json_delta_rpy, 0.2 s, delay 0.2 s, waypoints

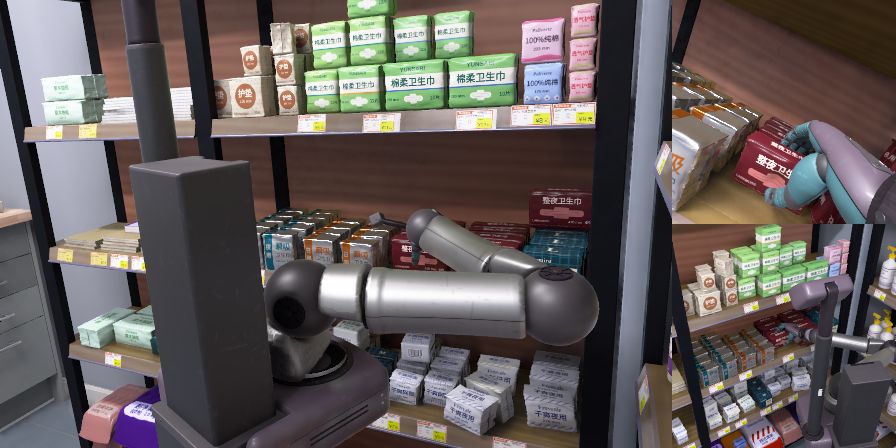R 529 167 959, 37 47 -80, 75 35 55, 64, tips 15 7 125, 21 86 126, 4 86 126, -13 87 122, -28 89 109. Base. Camera -391 -607 1330, 64 73 -25, 74 -67 -7

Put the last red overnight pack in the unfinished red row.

{"arm": {"position": {"x": -0.1, "y": 0.2, "z": 10.0}, "grip": 0.73, "thumb": {"thumb_x": 0.0, "thumb_y": -5.0, "thumb_z": 0.0}, "index": {"index_x": 0.0, "index_y": 6.0, "index_z": 0.0}, "middle": {"middle_x": 0.0, "middle_y": 6.0, "middle_z": 0.0}, "ring": {"ring_x": 0.0, "ring_y": 5.0, "ring_z": 0.0}, "little": {"little_x": 0.0, "little_y": 5.0, "little_z": -2.0}}, "base": {"forward": 0.3, "left": 0.4, "turn_left": 0.0}}
